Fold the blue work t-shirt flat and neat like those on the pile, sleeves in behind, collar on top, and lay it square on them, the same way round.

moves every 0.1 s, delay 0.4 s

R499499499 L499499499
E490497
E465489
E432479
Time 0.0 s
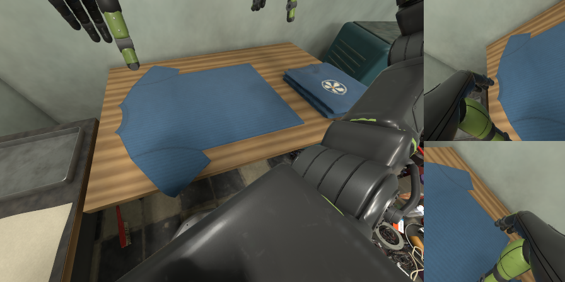C555 R536522372500600499445501584096t515488623i521606624m504606625r487607622l472604602e595523320 L464517310499600500556500417096t515512623i521394624m504394625r487393622l472396602e417483243 E467555

E403470
E387466
E390467
E412474
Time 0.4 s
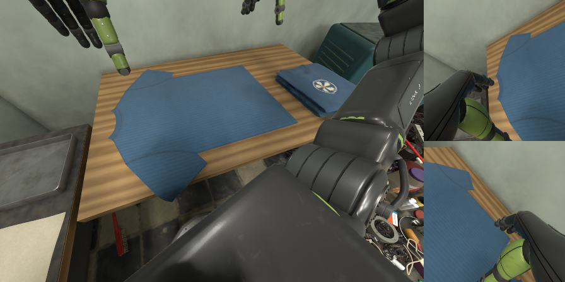C553 R525522374500600499439501579096t515488623i521606624m504606625r487607622l472604602e588523327 L458517307499600500562500421096t515512623i521394624m504394625r487393622l472396602e417484237 E462553

E446484
hold
hold
hold
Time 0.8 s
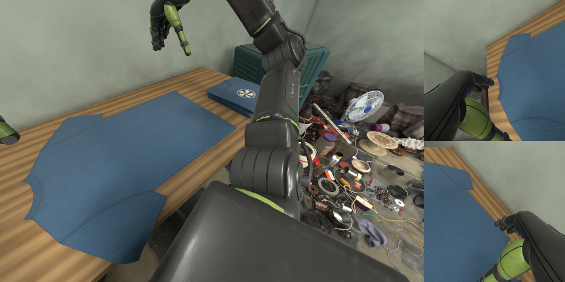C545 R461525369500600499410501544096t515488623i521606624m504606625r487607622l472604602e538526354 L430520279500600500590500457096t515512623i521394624m504394625r487393622l472396602e423486198 E436545

hold
hold
hold
B500499499
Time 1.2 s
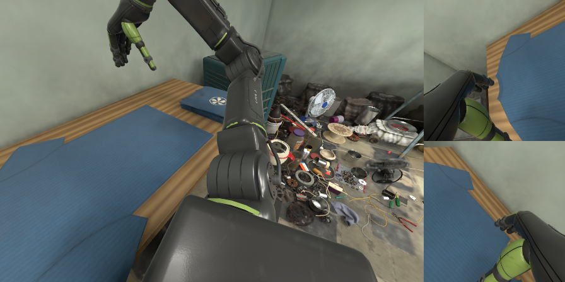C543 R442526362501600499405501532096t515488623i521606624m504606625r487607622l472604602e521527358 L424520269500600500595500469096t515512623i521394624m504394625r487393622l472396602e428487187 E428543

B497491495
B492479488
B486466481
B483457476
B482453474
B482455475
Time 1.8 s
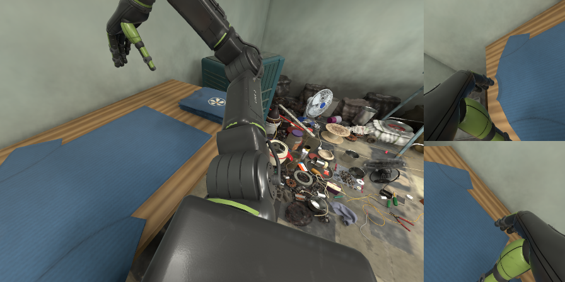C543 R442525362501600500405501532096t515488623i521606624m504606625r487607622l472604602e520527358 L424521269500600500595500469096t515512623i521394624m504394625r487393622l472396602e429487188 E428543

B485462480
B490474486
B495488493
hold
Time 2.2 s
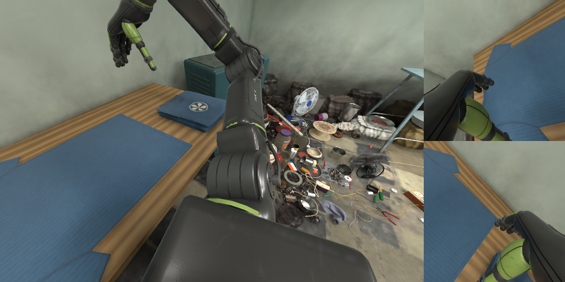C543 R442526362500600499405501532096t515488623i521606624m504606625r487607622l472604602e517527355 L424520269499600499595500469096t515512623i521394624m504394625r487393622l472396602e427487184 E428543

B500500500
hold
B499497498
B499495497
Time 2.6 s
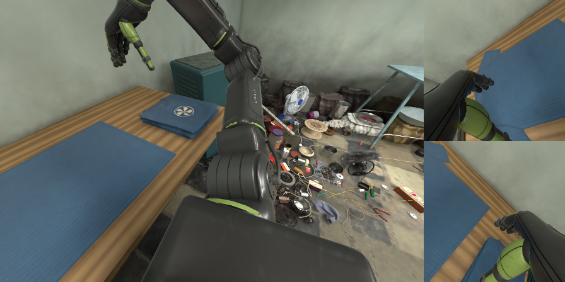C543 R442526361500600499405500532096t515488623i521606624m504606625r487607622l472604602e519526357 L423520268499600499595501469096t515512623i521394624m504394625r487393622l472396602e427487185 E428543

B498494497
B498494497
B498494497
B498494496
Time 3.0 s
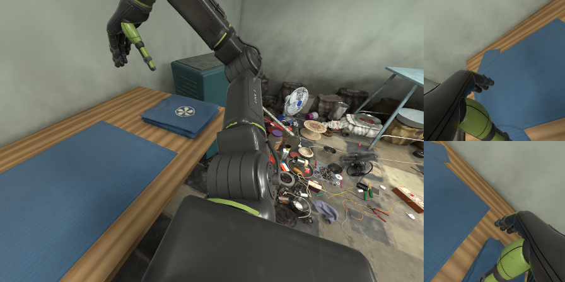C543 R442526362501600499405501532096t515488623i521606624m504606625r487607622l472604602e520527358 L424520269500600500595500469096t515512623i521394624m504394625r487393622l472396602e428487187 E428543

B497493496
B497492496
B497491496
B497491495
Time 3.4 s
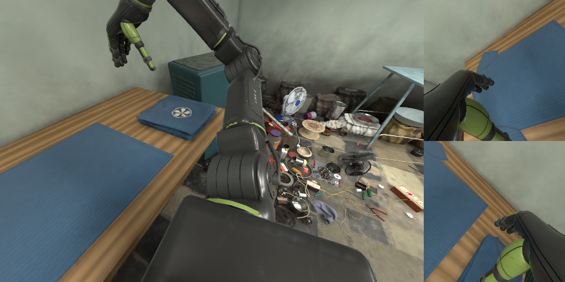C543 R442526362501600499405501532096t515488623i521606624m504606625r487607622l472604602e520527358 L424520269500600500595500469096t515512623i521394624m504394625r487393622l472396602e428487187 E428543

B496491494
B496490494
B496490495
B496490495
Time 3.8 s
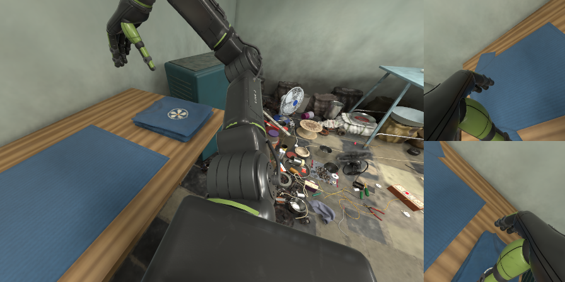C543 R442526362501600499405501532096t515488623i521606624m504606625r487607622l472604602e520527358 L424520269500600500595500469096t515512623i521394624m504394625r487393622l472396602e428487187 E428543

B496490494
B496490494
B497490495
B497490495
